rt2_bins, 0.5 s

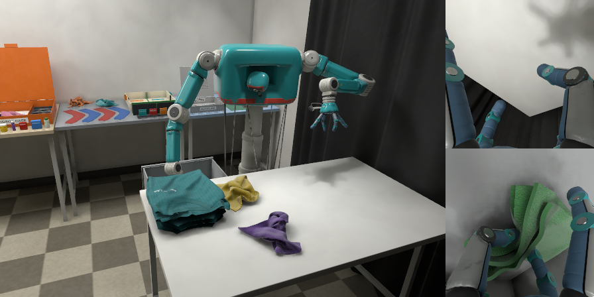R 189 -385 654, -9 41 -91, -20 89 42, 6, tips 0 -9 120, 75 0 122, 0 10 121, -75 0 122. L 352 291 1098, 34 1 -94, -93 -12 -34, 60, tips 0 37 123, 95 0 110, 0 -37 123, -95 0 110. Base. Camera 1773 -472 1615, -91 15 -39, 15 99 3

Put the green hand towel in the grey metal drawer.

0 128 127 127 128 128 128 255 128 120 134 135 128 125 128 138 137 121 128 125 128 128 128 128 128 128 133 128 128 128 128 128 128 128 128 128 128 128 128 128 128 128
